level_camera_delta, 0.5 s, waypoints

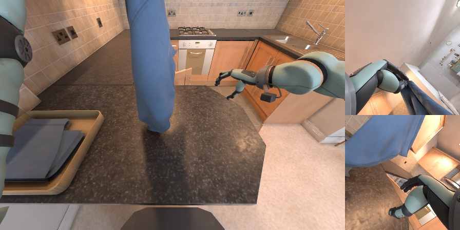R 191 248 364, -29 91 29, -54 -40 74, 55, tips 13 6 105, 18 73 105, 3 75 105. L -70 -165 382, 88 47 3, -47 88 -2, 0, tips 11 -39 101, 19 -46 105, 3 -46 104. Base. Head 0 39. Camera 1366, 0 73 69, 100 0 0

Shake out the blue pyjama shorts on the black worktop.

R490467533483515511501t500499500i500500500m500500500 L500500500t506473482i497523487m500509495
